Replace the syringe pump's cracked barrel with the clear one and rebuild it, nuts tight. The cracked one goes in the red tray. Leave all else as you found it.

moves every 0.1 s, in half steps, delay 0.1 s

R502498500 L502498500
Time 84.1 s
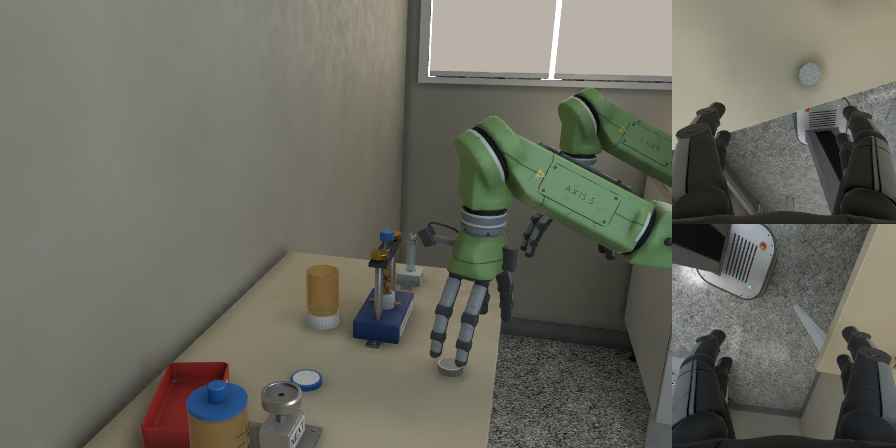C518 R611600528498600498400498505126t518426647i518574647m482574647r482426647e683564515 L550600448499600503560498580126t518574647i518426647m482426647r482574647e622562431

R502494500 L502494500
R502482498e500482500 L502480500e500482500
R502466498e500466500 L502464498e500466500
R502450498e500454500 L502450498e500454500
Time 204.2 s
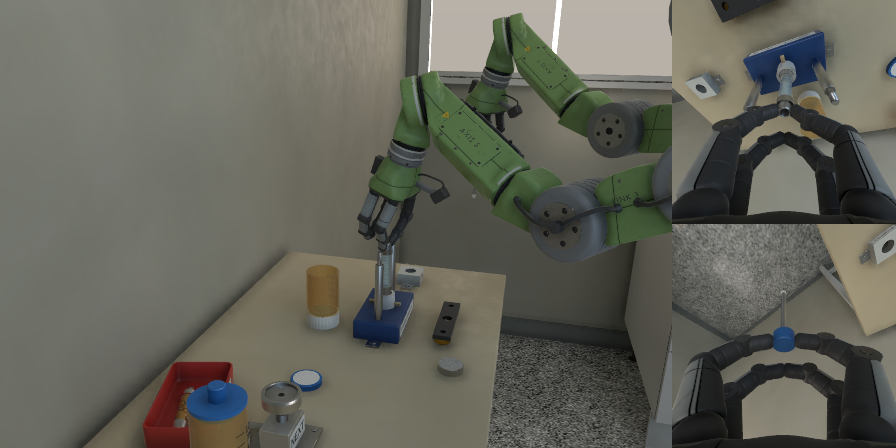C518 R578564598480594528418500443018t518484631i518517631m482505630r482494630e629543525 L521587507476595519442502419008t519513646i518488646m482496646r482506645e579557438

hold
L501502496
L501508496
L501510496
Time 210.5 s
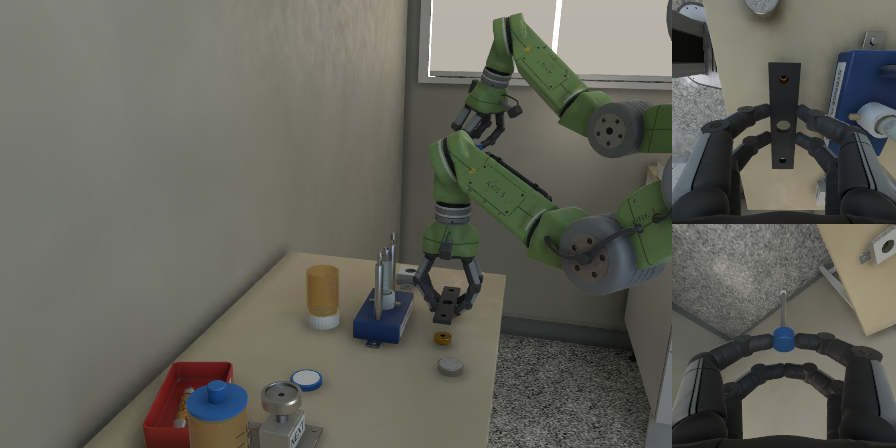C518 R578564598480594528418500443018t518484631i518517631m482505630r482494630e629543525 L550613499500600500405500530024t519519646i518479646m482479646r482520646e588565433

hold
hold
L498482498
L496462499
L490432500
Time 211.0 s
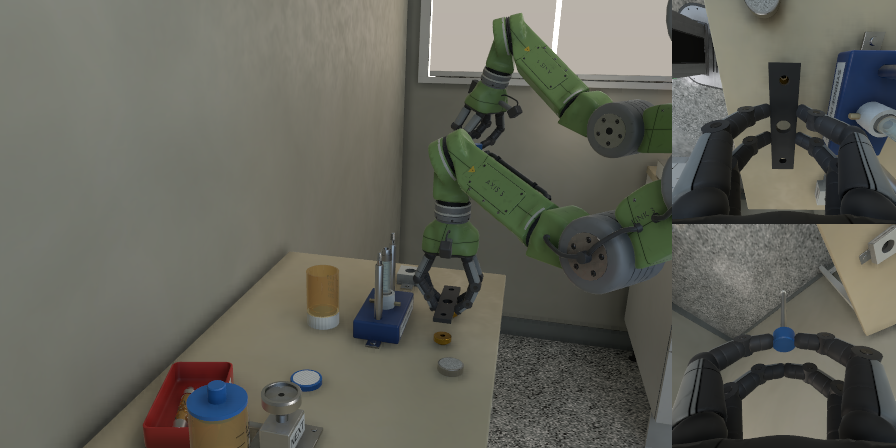C518 R578564598480594528418500443018t518484631i518517631m482505630r482494630e629543525 L550612499500600500405500530024t518519646i518479646m482479646r482520646e588565433

L484406501
L475392503
L466394505
L447420509498500502500
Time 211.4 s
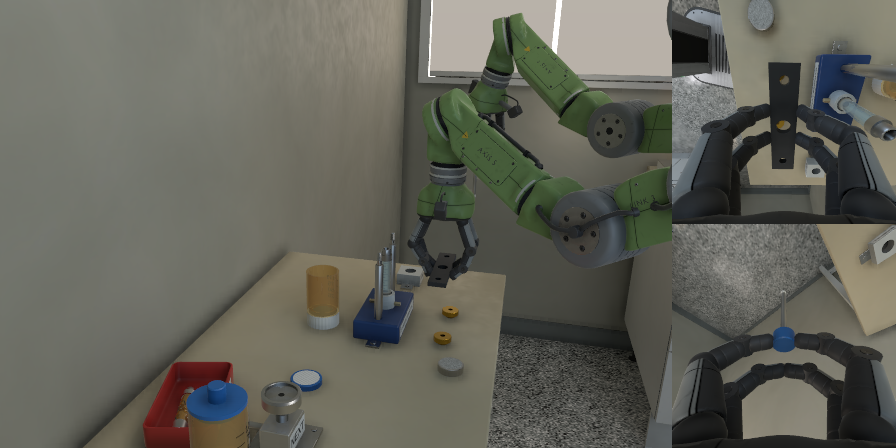C518 R578564598480594528418500443018t518484631i518517631m482505630r482494630e629543525 L547595499500600500405500530024t519519646i518479646m482479646r482520646e585556436

L428450513
L417478515
L417496515
L439506509
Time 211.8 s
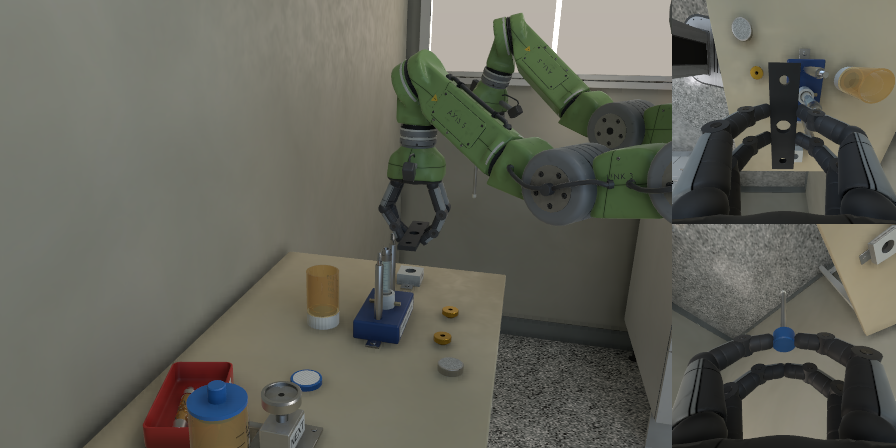C518 R578564598480594528418500443018t518484631i518517631m482505630r482494630e629543525 L535583502499600499405500530024t519519646i518479646m482479646r482520646e576546444

L467506503
L488504498
hold
hold
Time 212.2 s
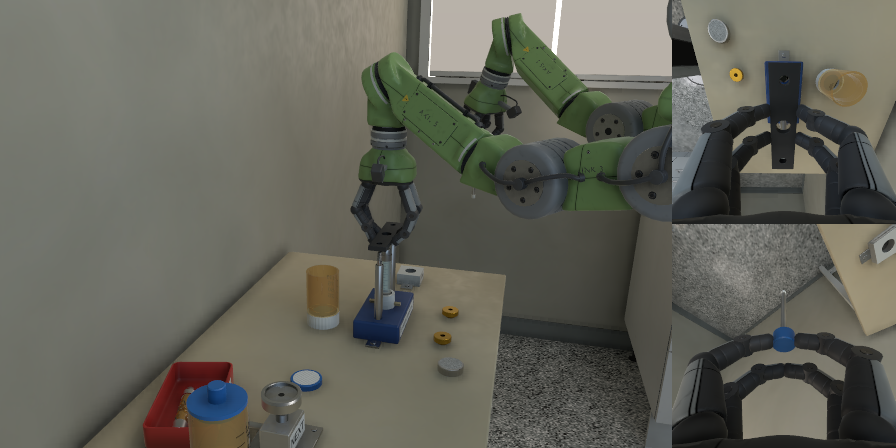C518 R578564598480594528418500443018t518484631i518517631m482505630r482494630e629543524 L523584504500600499405500530024t518519646i518479646m482479646r482520646e570546448

hold
hold
hold
hold
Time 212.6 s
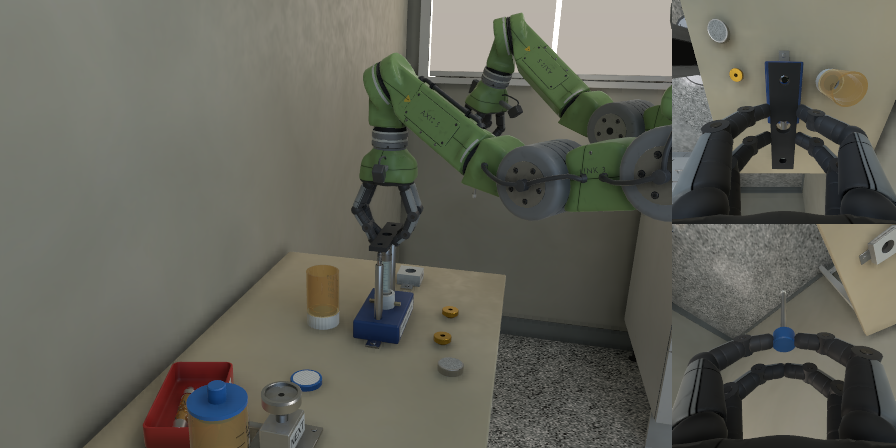C518 R578564598480594528418500443018t518484631i518517631m482505630r482494630e629543525 L524584504499600499405500530024t518519646i518479646m482479646r482520646e570546448

L500500498
hold
hold
hold
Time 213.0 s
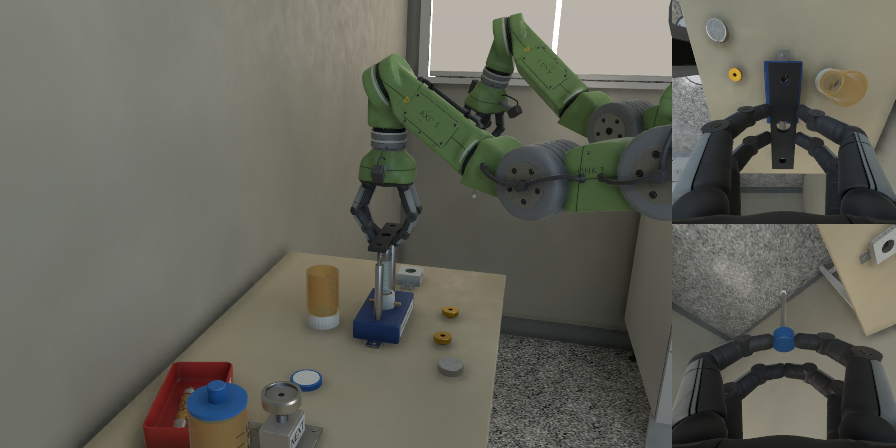C518 R578564598480594528418500443018t518484631i518517631m482505630r482494630e629543524 L523585504499600499405500530024t518519646i518479646m482479646r482520646e570546448

L501502496
L501506496
L503510497
L503512497e502502498
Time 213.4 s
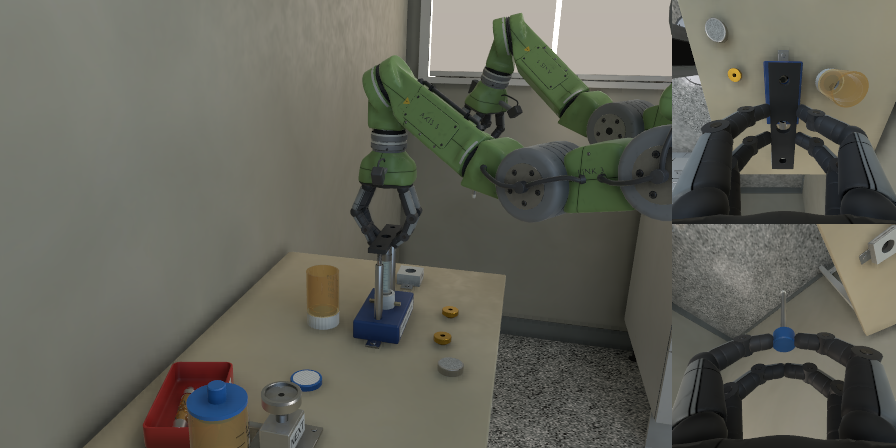C518 R578564598480594528418500443018t518484631i518517631m482505630r482494630e629543525 L523586504499600499405500530024t519519646i518479646m482479646r482520646e570547448

L503510497e502502498
L501508496e500504500
L501506496e500504502
Le500500502
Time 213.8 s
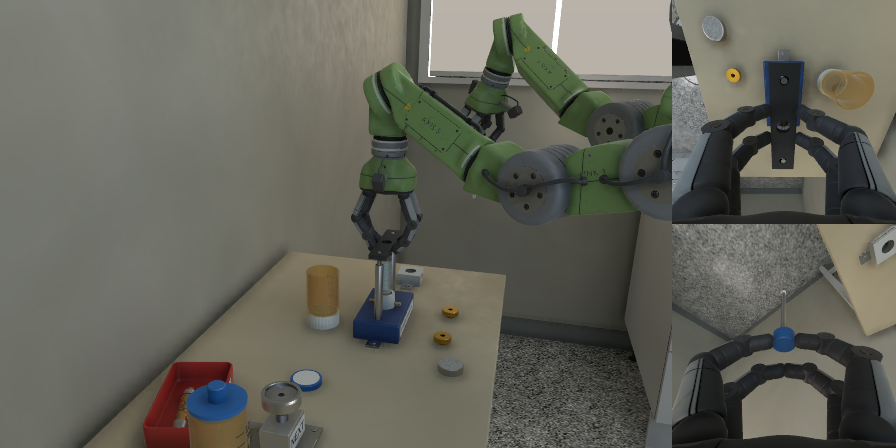C518 R578564598480594528418500443018t518484631i518517631m482505630r482494630e629542524 L524588504499600499405500530024t519519646i518479646m482479646r482520646e571548447

hold
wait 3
L503496497
hold
hold
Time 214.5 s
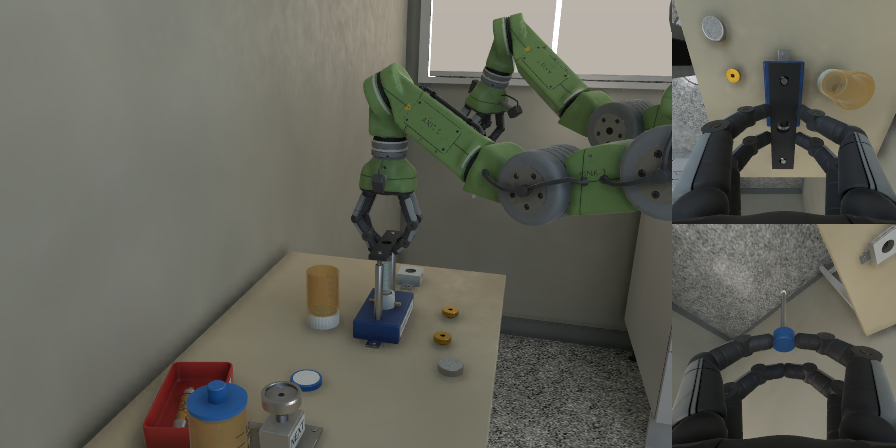C518 R578564598480594528418500443018t518484631i518517631m482505630r482494630e629542524 L524588504499600499405500530024t518519646i518479646m482479646r482520646e571548447

hold
L501500496
L500504498
L500508498
L501508496
L501508496
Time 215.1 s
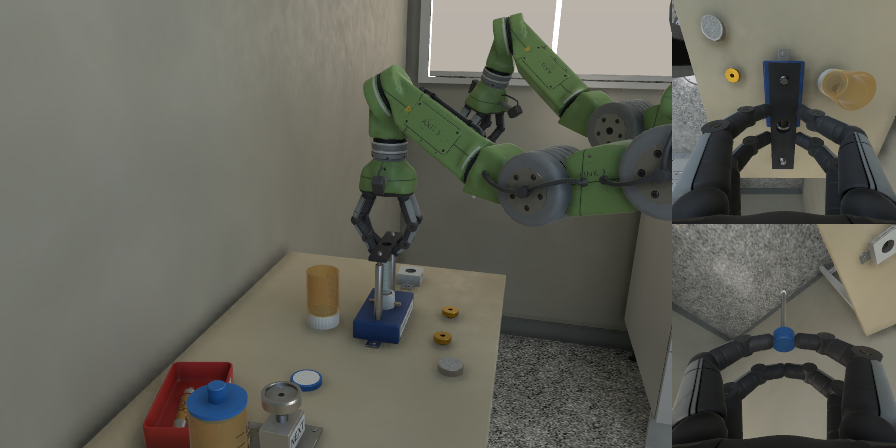C518 R578564598480594528418500443018t518484631i518517631m482505630r482494630e629542524 L524589504499600499405500530024t518519646i518479646m482479646r482520646e571548447

L501508496
hold
hold
hold
